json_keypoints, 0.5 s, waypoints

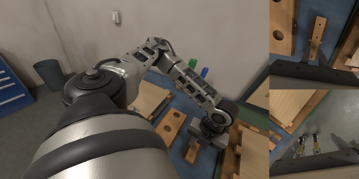R 369 -162 1049, 0 0 -100, 0 -100 0, 110. L 369 193 849, 0 0 -100, 53 -85 0, 26. Base. Head 72 39. Camera 66 82 1305, 24 74 -63, 95 -31 0
{"right": {"points": [369.5, -161.7, 1169.2, 369.5, -96.7, 1049.2, 369.4, -226.7, 1049.2]}, "left": {"points": [369.2, 193.2, 968.6, 381.1, 173.6, 848.6, 357.0, 212.7, 848.6]}, "base": [0.0, 0.0, 0.000], "head": [1.258, 0.680]}

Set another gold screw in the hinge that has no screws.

{"left": {"points": [370.0, 193.9, 957.6, 382.1, 174.4, 837.6, 357.9, 213.4, 837.6]}, "head": [1.256, 0.680]}
